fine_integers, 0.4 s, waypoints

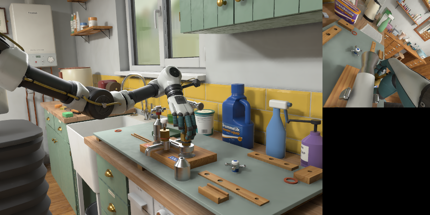R 580 -259 149, 0 0 -100, -34 -94 0, 42, tips 15 18 124, 24 75 125, 6 76 125, -10 40 66, -21 39 60. Base. Camera -68 -944 416, 61 77 -18, 78 -63 -4
58032,-25940,14890,30911,-5440,-54,4248,1507,1788,12437,2387,7509,12524,617,7564,12542,-957,4019,6586,-2096,3903,5969,0,0,0

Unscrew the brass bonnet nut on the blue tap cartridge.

57972,-25944,14949,30924,-5526,-64,3377,1507,2488,12437,2387,6809,12524,617,6864,12542,-965,4019,6536,-2070,3892,5974,5,12,0
